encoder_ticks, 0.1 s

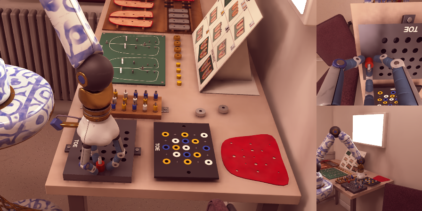R joints 22 25 -10 120 8 36 -97, 397 -200 38, 0 1 -100, 52 86 1, 25, tips 0 -20 146, 18 10 147, -18 10 147. Torso joints 531. Base. Camera 513 -882 702, 1 81 -58, 100 1 4
2300,2336,1932,3408,2138,2458,948,25,0,-20,146,18,10,147,-18,10,147,531,0,0,2048

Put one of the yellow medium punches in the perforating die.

2297,2317,1929,3404,2132,2480,954,26,0,-21,147,18,10,146,-18,11,147,531,0,0,2048
